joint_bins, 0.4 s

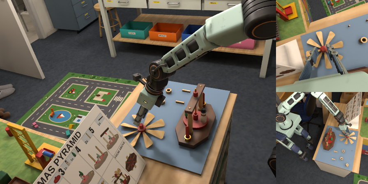R joints -48 58 -38 89 -122 -24 -24, 659 225 93, 43 5 -90, 9 -100 -1, 38. Torso joints 339. Camera 165 797 788, 52 -61 -60, -82 -55 -14

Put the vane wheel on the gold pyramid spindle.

136 137 139 125 136 139 119 70 128
